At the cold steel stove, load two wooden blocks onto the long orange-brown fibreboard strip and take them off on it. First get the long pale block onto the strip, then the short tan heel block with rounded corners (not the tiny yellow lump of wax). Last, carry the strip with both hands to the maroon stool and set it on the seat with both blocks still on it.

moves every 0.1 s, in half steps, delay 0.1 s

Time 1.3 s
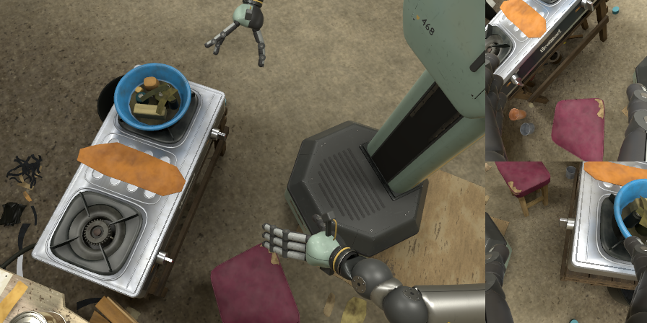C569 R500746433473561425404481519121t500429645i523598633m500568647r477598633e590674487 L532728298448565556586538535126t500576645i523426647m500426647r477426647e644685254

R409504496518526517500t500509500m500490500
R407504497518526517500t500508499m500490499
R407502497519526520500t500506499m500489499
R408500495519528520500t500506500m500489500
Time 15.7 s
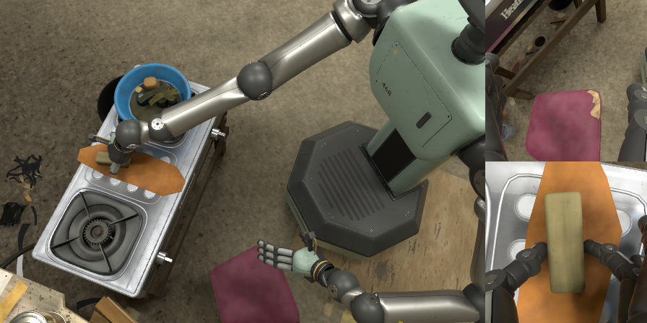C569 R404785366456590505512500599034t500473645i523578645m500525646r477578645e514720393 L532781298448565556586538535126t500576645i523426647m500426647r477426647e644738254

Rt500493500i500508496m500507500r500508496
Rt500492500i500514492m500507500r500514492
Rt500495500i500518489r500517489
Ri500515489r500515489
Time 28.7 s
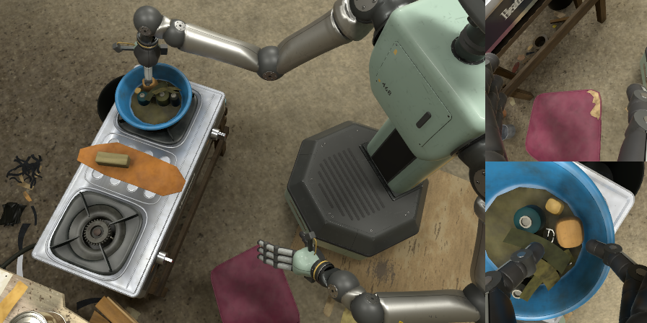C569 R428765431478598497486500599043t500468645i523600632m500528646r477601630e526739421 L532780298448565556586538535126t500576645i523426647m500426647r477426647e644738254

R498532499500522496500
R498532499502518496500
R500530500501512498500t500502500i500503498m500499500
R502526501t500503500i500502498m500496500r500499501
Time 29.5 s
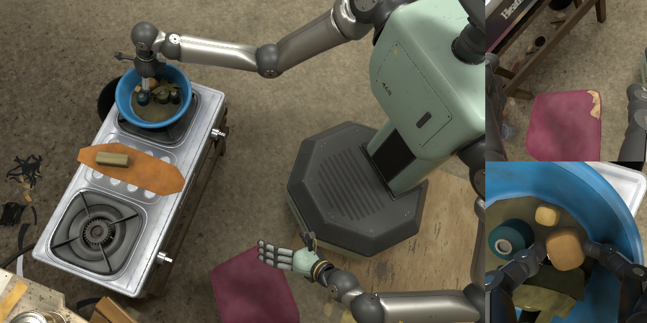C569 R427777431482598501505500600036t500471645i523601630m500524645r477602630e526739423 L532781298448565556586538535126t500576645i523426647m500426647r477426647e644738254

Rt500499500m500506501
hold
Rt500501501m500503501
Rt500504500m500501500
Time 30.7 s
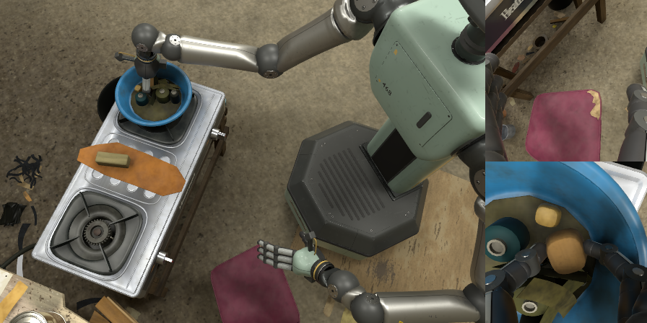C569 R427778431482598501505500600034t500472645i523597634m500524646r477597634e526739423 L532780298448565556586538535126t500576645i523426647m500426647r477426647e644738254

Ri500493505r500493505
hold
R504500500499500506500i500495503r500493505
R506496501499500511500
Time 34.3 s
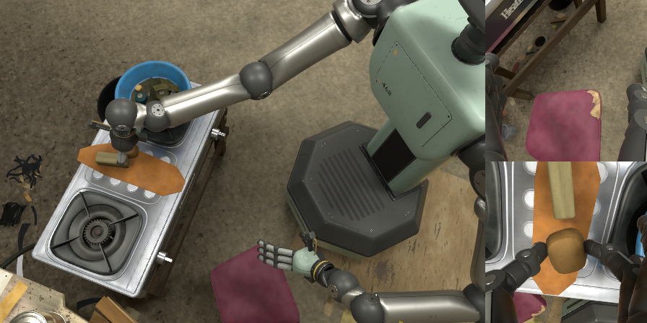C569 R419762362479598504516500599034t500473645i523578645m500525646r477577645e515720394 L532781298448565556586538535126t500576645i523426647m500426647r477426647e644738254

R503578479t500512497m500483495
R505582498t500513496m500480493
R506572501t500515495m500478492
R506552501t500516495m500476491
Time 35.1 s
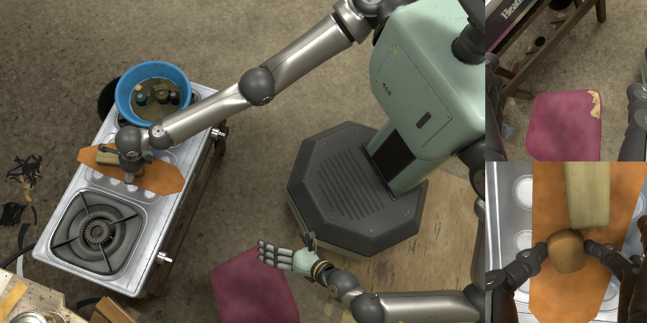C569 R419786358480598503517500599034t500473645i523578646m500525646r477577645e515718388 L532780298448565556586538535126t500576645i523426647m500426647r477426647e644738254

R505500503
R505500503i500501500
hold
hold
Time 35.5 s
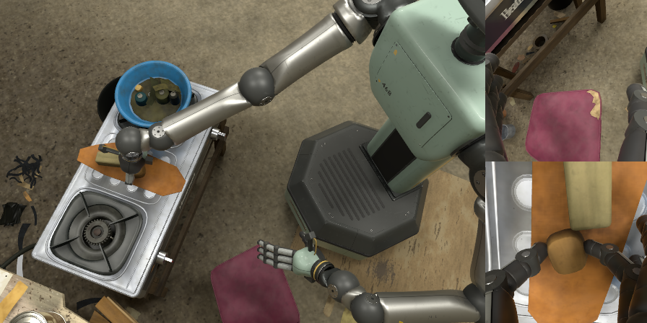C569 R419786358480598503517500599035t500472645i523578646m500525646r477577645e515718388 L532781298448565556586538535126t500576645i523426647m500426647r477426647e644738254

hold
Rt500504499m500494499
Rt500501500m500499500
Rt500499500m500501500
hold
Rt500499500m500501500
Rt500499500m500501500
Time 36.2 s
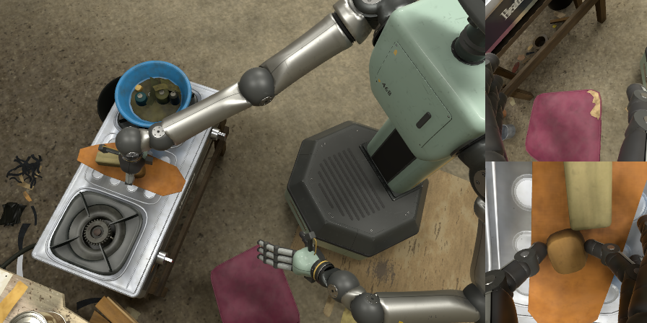C569 R419787358480598503517500599038t500471645i523578646m500526646r477577645e515718388 L532781298448565556586538535126t500576645i523426647m500426647r477426647e644738254

Rt500495500i500502499m500505500r500502499
Rt500491500i500513493m500508500r500512494
Rt500494500i500517490r500514492
Ri500517489m500504500r500517490
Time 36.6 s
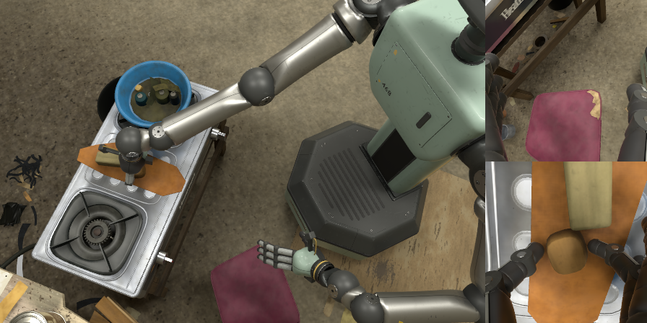C569 R419787358480598503517500599050t500465645i523588640m500533646r477586641e515718388 L532780298448565556586538535126t500576645i523426647m500426647r477426647e644738254

Ri500511492r500515490
Ri500509493r500511492
Ri500506495
Rr500502498
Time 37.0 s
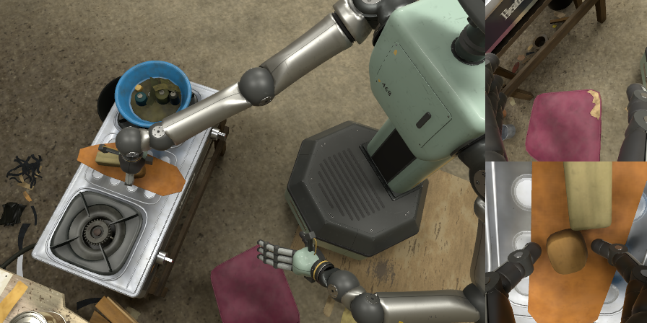C569 R419787358480598503517500599052t500464645i523600632m500534646r477601631e515718388 L532780298448565556586538535126t500576645i523426647m500426647r477426647e644738254

Rr500502498
Ri500501499
Rr500503497
hold
Ri500502498
R506498505
hold
R505500503
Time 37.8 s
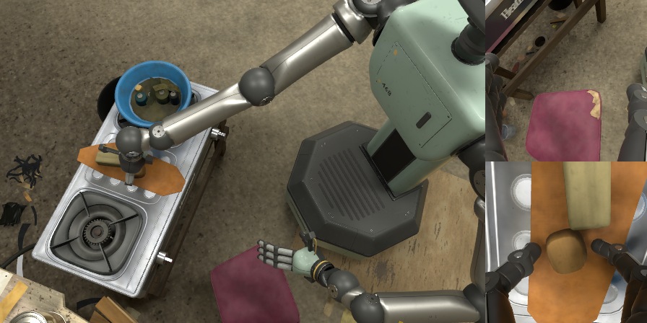C569 R419787358480598503517500599052t500464645i523601631m500534646r477600631e515718388 L532780298448565556586538535126t500576645i523426647m500426647r477426647e644738254

hold
hold
R504476500
R505452498
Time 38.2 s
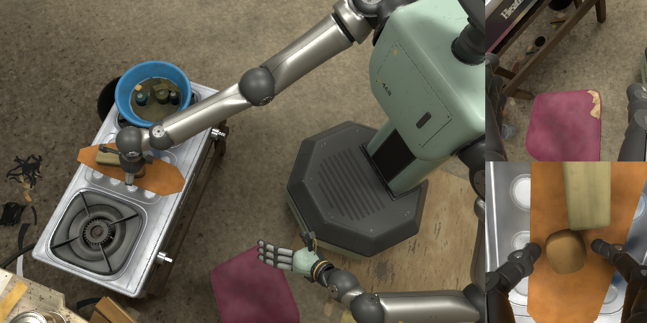C569 R419786358480598503517500599052t500464645i523601631m500534646r477600631e515718388 L532781298448565556586538535126t500576645i523426647m500426647r477426647e644738254

R503426497
R505410498t500502500i500502498m500499500r500502498
R507404508502496501500m500497500
R514416526502488501500t500507499i500499500m500490499r500500499
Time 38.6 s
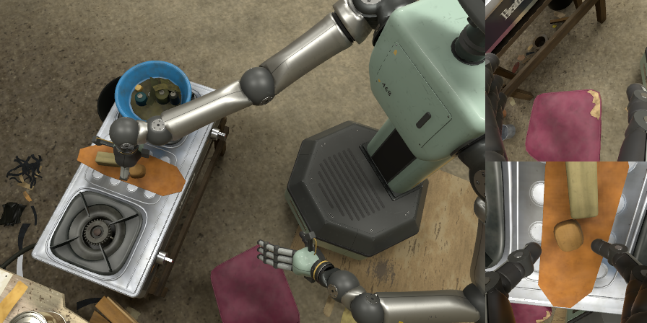C569 R419767358479598503516500599051t500465645i523600631m500533646r477600632e515719390 L532781298448564556586538535126t500576645i523426647m500426647r477426647e644738254

R523446559503476503500t500501500i500502498m500499500r500503497
R531478585506468507500i500504496
R534498597505466509500i500504496r500504496
R533502599505464509500t500499500i500504496
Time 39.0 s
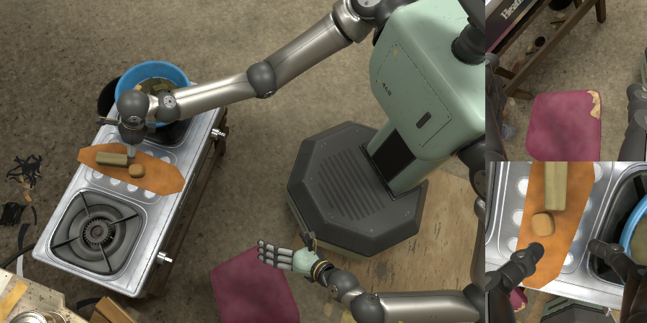C569 R425759374473596501494497600047t500467645i523599632m500532646r477599633e521733404 L532780298448565556586538535126t500576645i523426647m500426647r477426647e644738254

R534502597506464507500r500504496
R533502595506464507500i500504496r500504496
R535502596506464507500r500507494
R535502596506464507500
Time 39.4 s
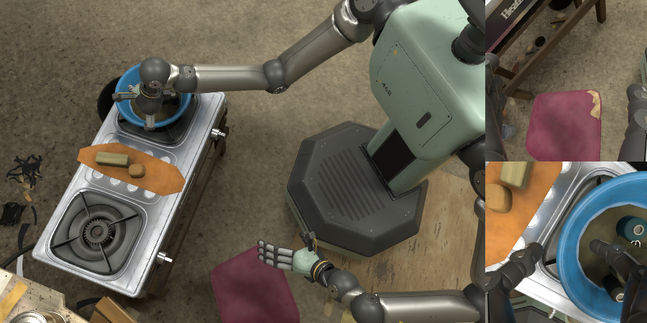C569 R431760393468595497470493595048t500466645i523598633m500532646r477598633e530741411 L532780298448565556586538535126t500576645i523426647m500426647r477426647e644738254

R533502595505464509500r500504496e539526496
R533502595507464510500i500504496r500501499e534520485
R533500595507464510500e522512481
R533500597506464507500r500503497
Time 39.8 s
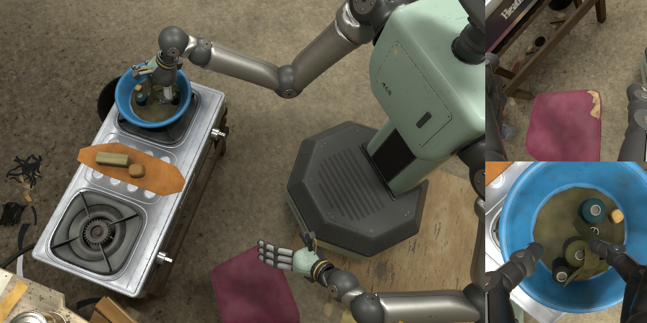C569 R438760414463593492446486583048t500466645i523598633m500532646r477601631e540748411 L532781298448565556586538535126t500576645i523426647m500426647r477426647e644738254

R533500597506464507500r500503497
R533500595507464510500i500504496
R533500595507464510500
R532500592506466507500
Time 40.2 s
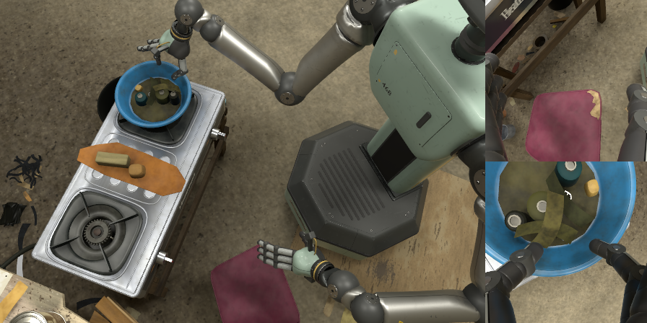C569 R446760438460590484425477562048t500466645i523598633m500532646r477601631e540747404 L532780298448565556586538535126t500576645i523426647m500426647r477426647e644738254

R528512583502468501500
R520526566498472495500i500504496
R508542535494484489500
R498550504492494483500
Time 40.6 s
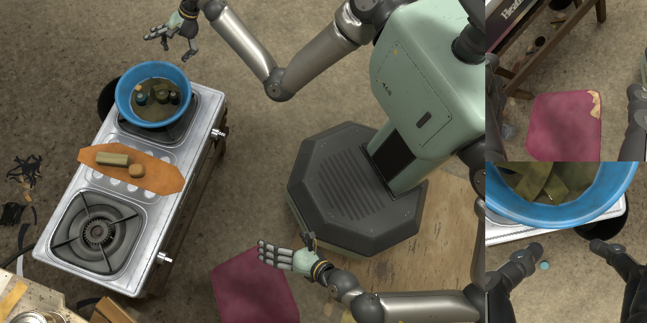C569 R451764451465590476414479547048t500466645i523598633m500532646r477601631e533743405 L532780298448565556586538535126t500576645i523426647m500426647r477426647e644738254

R496546489494500484500
R496534489497500492500i500504496
R499518493499500497500
hold
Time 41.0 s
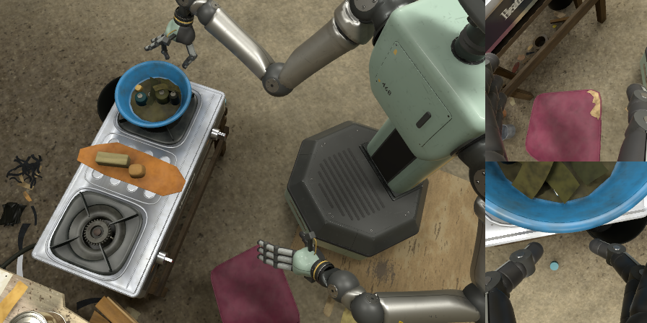C569 R449773449474592471412489546048t500466645i523597634m500532646r477601631e532743410 L532780298448565556586538535126t500576645i523426647m500426647r477426647e644738254

hold
R493502490500502500500i500504497
R489504482
R496502480500506500500
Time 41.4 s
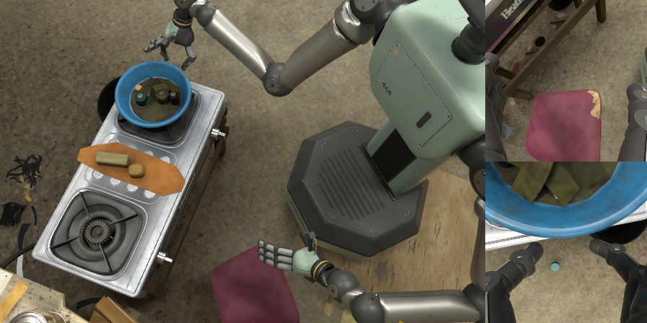C569 R448774448474592472412490547048t500466645i523598633m500532646r477601631e533743410 L532780298448565556586538535126t500576645i523426647m500426647r477426647e644738254

R506500483500510500500i500504496
R513500486500510500500
R513500486500510500500i500504497
R513498486499510502500i500502498m500499500
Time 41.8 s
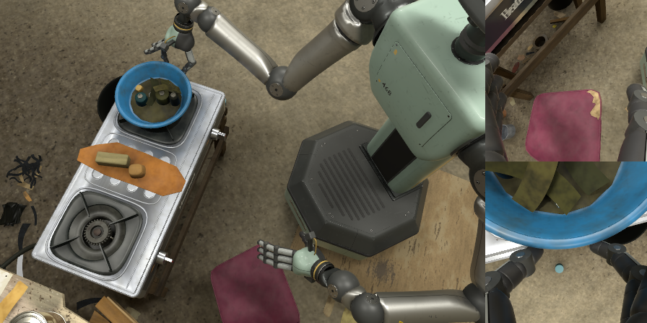C569 R449774445472592474416490554049t500466645i523600632m500533646r477601631e536745407 L532780298448565556586538535126t500576645i523426647m500426647r477426647e644738254

R513500486500512500500i500503497
R513500486500512500500
R513500486500510500500
R511500485500510500500
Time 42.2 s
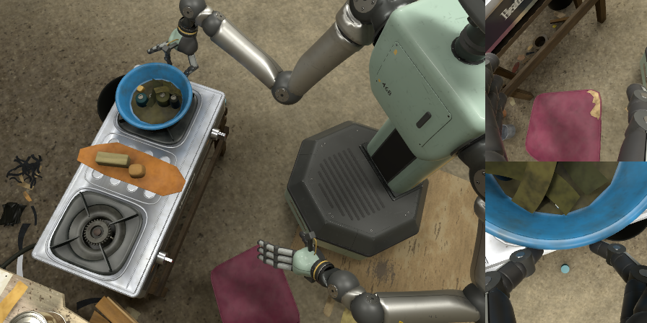C569 R452774442470592476421490560048t500466645i523602629m500532646r477601631e539747405 L532780298448565556586538535126t500576645i523426647m500426647r477426647e644738254

R510500487500510500500
R511500485500510500500
R511500485500512500500
R513500486500512500500
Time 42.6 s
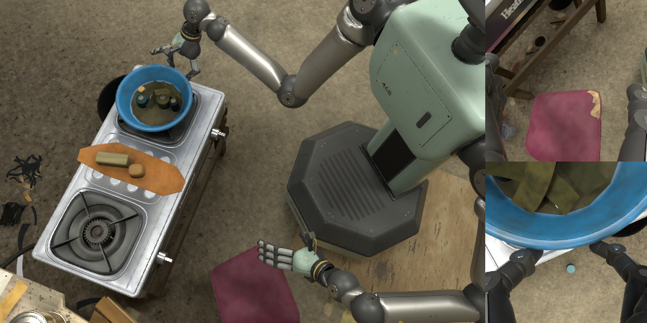C569 R453774439468592478426490566048t500466645i523603629m500532646r477601631e543749403 L532780298448565556586538535126t500576645i523426647m500426647r477426647e644738254

R511498485502510501500
R511500485502510501500
R511500485499510502500
R509500484499512502500m500499501
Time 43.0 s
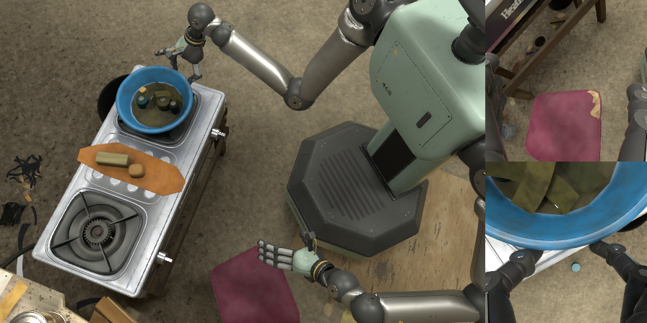C569 R456774436466592481432490572048t500466645i523603629m500532646r477601631e548751402 L532780298448565556586538535126t500576645i523426647m500426647r477426647e644738254

R509500484500512500500
R509500484500510500500
R509500486500508500500
R507500490m500500499
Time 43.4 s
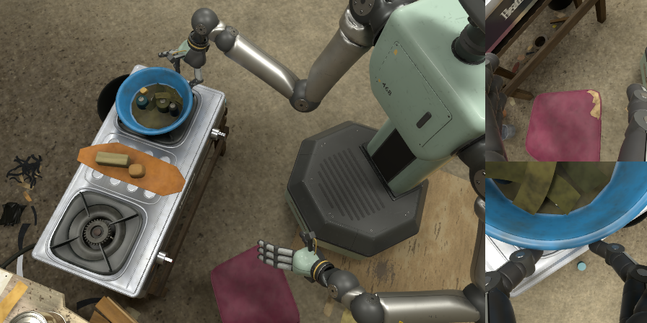C569 R457774433465592484438490578048t500466645i523603629m500532647r477601631e553753402 L532780298448565556586538535126t500576645i523426647m500426647r477426647e644738254

R503500497500502500500
R503500499
hold
hold
R518496513503498503500 L494498504497502501500
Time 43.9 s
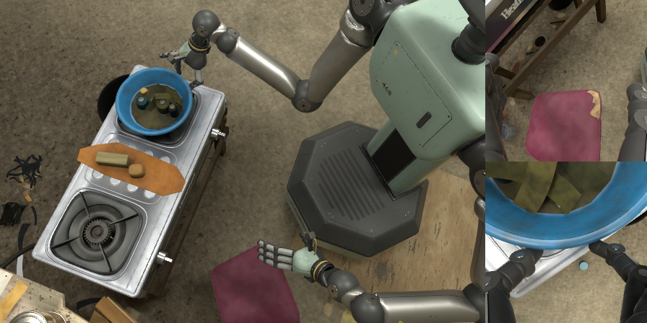C569 R458774432465592485439490579048t500466645i523603629m500532646r477601631e554754402 L532780298448565556586538535126t500576645i523426647m500426647r477426647e644738254

R533492524504498506500 L488494508
R525494518 L491496505497500501500
Re505504518 L499500502
R503500499e506508534
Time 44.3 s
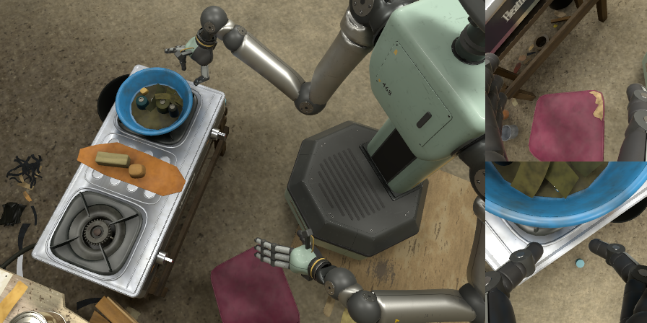C569 R462773436462591486439487578048t500466645i523603629m500532646r477601631e557755402 L530780299448565555586539534126t500576645i523426647m500426647r477426647e642739254

R503500499500500500500e506508536
Re501506536
Re499504535
Re497504534
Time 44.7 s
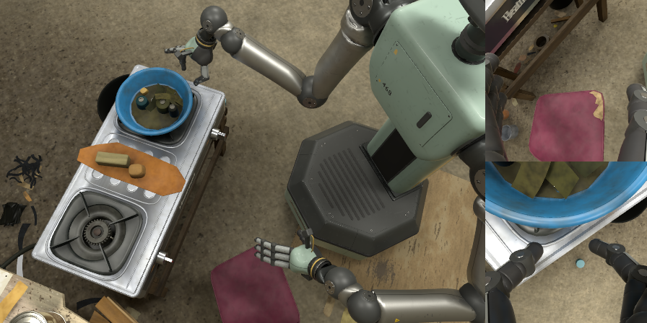C569 R462773436462591486439487578048t500466645i523603629m500532646r477601631e559756409 L530780299448565555586539534126t500576645i523426647m500426647r477426647e642739254

R502500501e495502535
R505492494502498505500t500503500m500497500r500502498e503502528 L495498502498502499500
R514472480508496517500t500505500m500495500 L479490512495504502500
R518454462514494526500 L463484523490506502500
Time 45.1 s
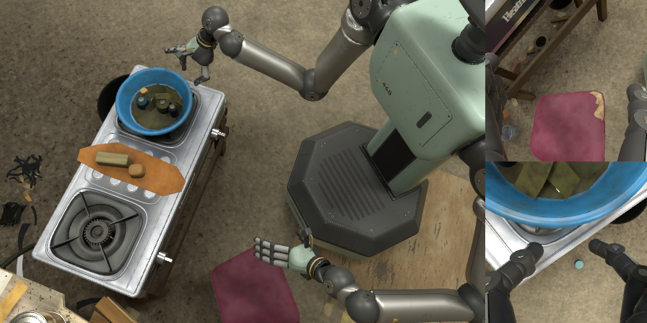C569 R463770434457590488439481577044t500468645i523603629m500530646r477600631e563758414 L527779300449566555586540532126t500576645i523426647m500426647r477426647e639739254

R512446441516494532500t500505500m500495500 L455482530487506500500
R500442429518492533500t500505500m500495500 L448478531486506502500
R494442427518492533500t500502500m500499500 L447478533486508502500
R496444432515492534500t500504499i500499501m500494499r500502498 L450478532486508502500e410486498
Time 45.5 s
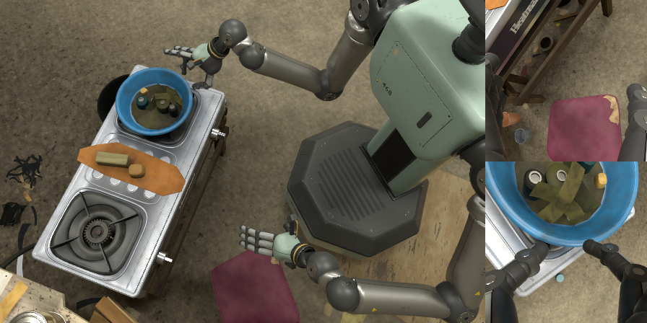C569 R463759422440580495441460570034t500473645i523603629m500525646r477600631e572760416 L518775306450570551587543525126t500576645i523426647m500426647r477426647e627740255

R499450436514492531500t500501500i500501500m500499500 L453480529486506502500e417478495
R501454436514490531500t500502500i500500501m500497500 L454480527487506500500e418478502
R508460440513486530500t500507498i500496503m500491497r500501499 L453478531487508500500e415472503
R515466439512480527500t500501500i500499500m500499500r500503497 L451478530486508502500e414468504
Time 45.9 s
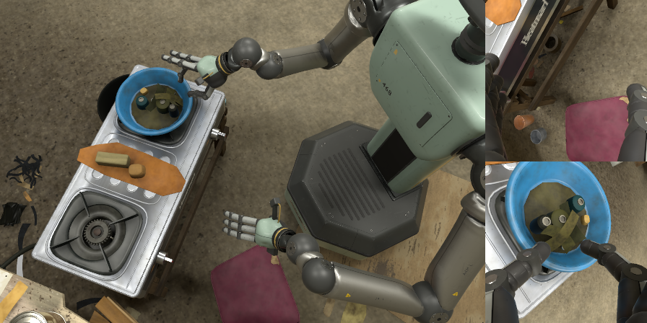C569 R462748408423564499448440560030t500475645i523602629m500522646r477599632e575757442 L507770313453575546588546515126t500576645i523426647m500426647r477426647e611737254

R523478445512476526500m500503501r500504496e511484543 L451478530486506502500e415468512
R532488451511472525500t500498501i500503498r500504496e556506502 L449478534486506502500e413460513
R537498458510472522500i500501500m500503501r500503498e582512494 L450476532486508502500e415458518
R537504462510470520500i500501500e574498512 L450476532486508502500e417454523
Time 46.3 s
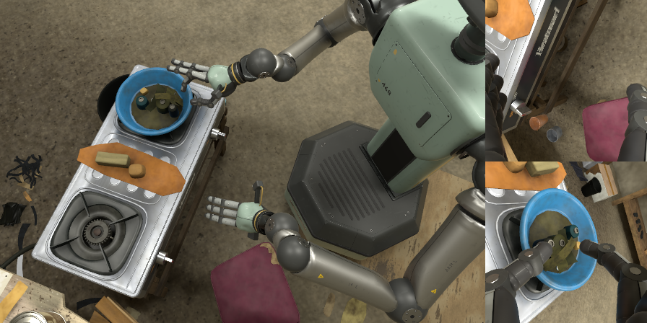C569 R468744397413548487451424543029t500476645i523603629m500523647r477599632e580751458 L494764321454580539587549503126t500576645i523426647m500426647r477426647e589727256

R537506462510470520500r500504496e560484528 L450478532486508502500e418448524
R538510465511470518500r500502498e540474543 L448478531486506502500e423452533
R537508467511468518500e523466555 L448478531486506502500
R537508467509468519500e511462558 L449478534486508502500
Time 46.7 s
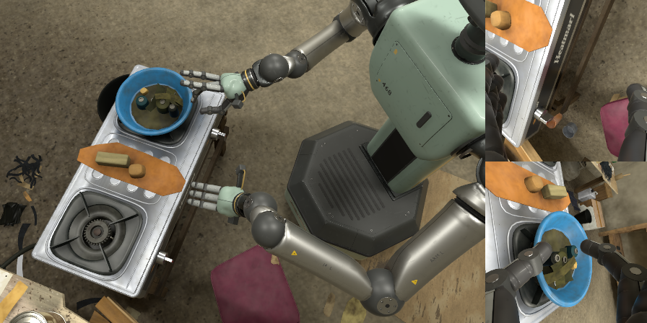C569 R474745390412539473454415527029t500475645i523602630m500523647r477602630e590748462 L484760327455583534587549495126t500576645i523426647m500426647r477426647e578719260

R536508466509468519500e503462554 L449476534486508502500
R536508466511468518500 L450476532486506502500
R535508468511468518500 L450476532486506502500
R534506469510470520500 L450476532486508502500
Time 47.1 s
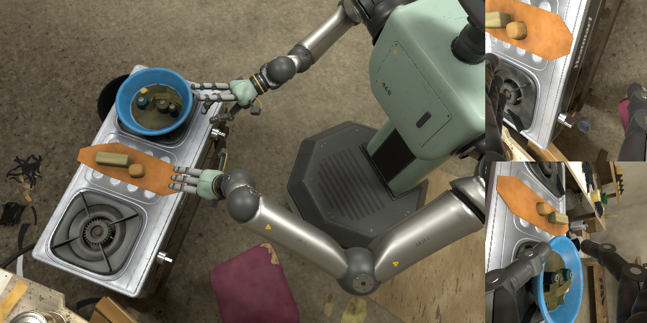C569 R482747383416530455462408510030t500475645i523602630m500523647r477602629e593741472 L472755335456586527586549484126t500576645i523426647m500426647r477426647e564711270

R534506469510470520500 L450476532486508502500
R535506468511468518500 L452478533488506503500
R533508467511468518500 L455480530488506503500
R531508470509470518500 L461482526488506501500
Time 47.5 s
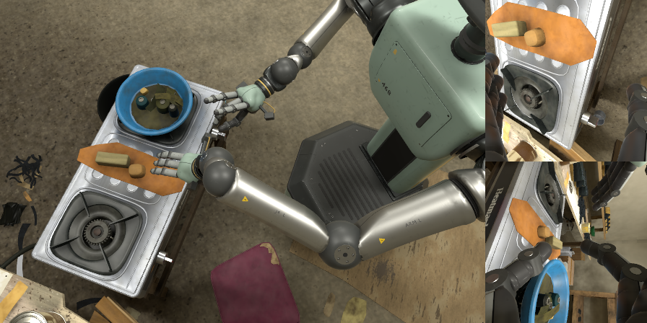C569 R489748376424523439476403494030t500475645i523602630m500523647r477602629e592735480 L461750342456587521584548474126t500576645i523426647m500426647r477426647e554700282

R526504477507476514500 L472484518491504500500
R519502482506484511500 L483490512495502502500
R511502490504492506500
L502500501499500502500
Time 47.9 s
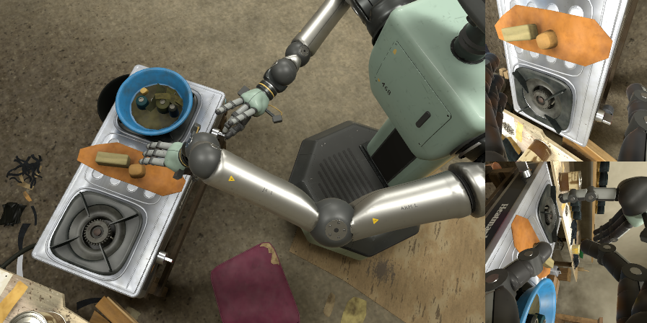C569 R494749371432519429487402486030t500475645i523602630m500523647r477602629e589731483 L455747346456588517583547469126t500576645i523426647m500426647r477426647e549693292

hold
hold
hold
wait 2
R502502496
